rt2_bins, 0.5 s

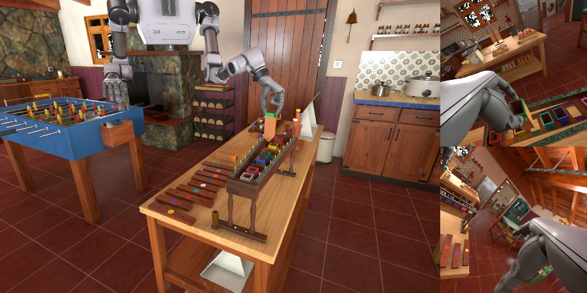R 330 -279 370, 50 -3 -87, 86 9 49, 96, tips 15 -12 123, 26 105 124, 5 106 125, -16 106 122, -40 102 103. L 639 266 355, 14 -16 -98, -67 -75 2, 17, tips 14 -24 125, 22 -68 126, 5 -45 65, -12 -42 58, -28 -39 52. Base. Camera 1394 -246 574, -86 34 -38, 37 93 -1

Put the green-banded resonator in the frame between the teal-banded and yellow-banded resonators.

0 128 128 128 128 128 128 0 128 128 128 128 128 128 128 128 128 128 128 128 128 128 128 134 129 117 129 129 133 251 128 128 128 128 128 128 128 128 128 128 128 128 128 128 128 128 128 128
